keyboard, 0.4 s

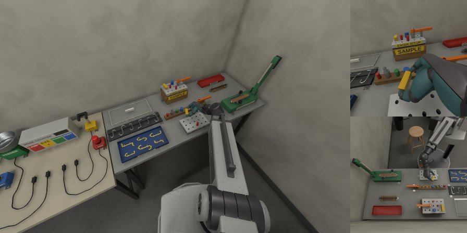R 88 696 613, -71 71 -3, -5 0 100, 28, tips 15 12 123, 14 77 123, 7 33 70, -8 28 64, -17 31 57. Base. Camera 784, 0 78 63, 100 0 0

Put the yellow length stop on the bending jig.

> a10 f5 s37 q15 x16
